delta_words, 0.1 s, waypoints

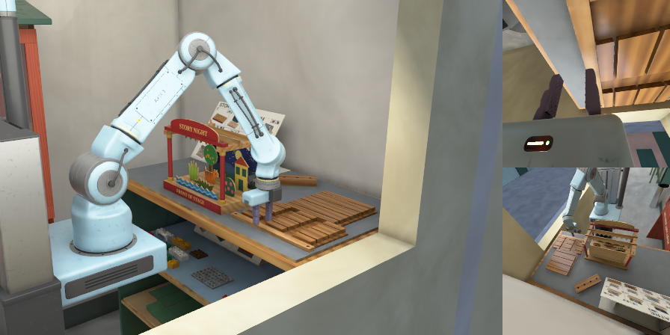R 53 545 1365, 1 100 0, 76 0 65, 36. Camera 603, 0 28 96, 100 -1 0

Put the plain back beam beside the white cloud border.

R right 8 down 22 away 6 tipaway 0
